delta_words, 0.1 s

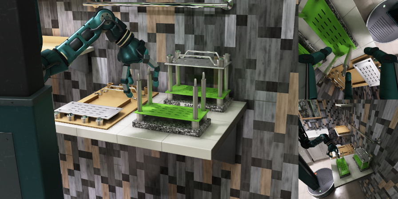R -48 380 1277, 12 98 16, -99 12 2, 94, tips 0 -57 153, 47 27 152, -47 27 153. Base. Camera 525, -1 32 95, 100 3 0

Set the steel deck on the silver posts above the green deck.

R right 0 open 32t500483500i516509500m483510500 B500500500
